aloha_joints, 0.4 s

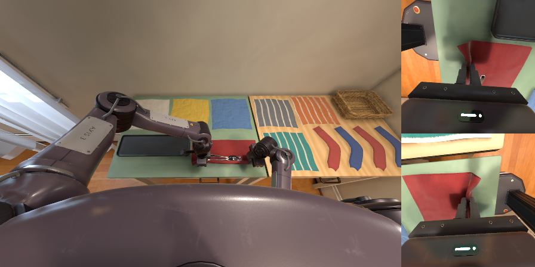R joints -11 -1 21 99 -58 -86 -54, 359 -283 814, 0 0 -100, -100 -1 0, 8. L joints 72 5 -120 85 -56 -14 80, 360 -6 815, -1 0 -100, 100 0 -1, 8. Torso joints 854. Base. Head 0 60. Camera 121 -1 1548, 49 0 -87, 0 -100 0
[1.265, 0.095, -2.103, 1.478, -0.984, -0.250, 1.394, 0.07, -0.194, -0.022, 0.365, 1.730, -1.004, -1.509, -0.939, 0.07, 0.854, 0.000, 0.000, 0.000, 0.001, 1.051]

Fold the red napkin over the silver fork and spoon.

[1.265, 0.089, -2.101, 1.436, -0.980, -0.227, 1.363, 0.07, -0.159, -0.004, 0.347, 1.691, -0.988, -1.507, -0.936, 0.08, 0.854, 0.000, 0.000, 0.000, 0.001, 1.049]
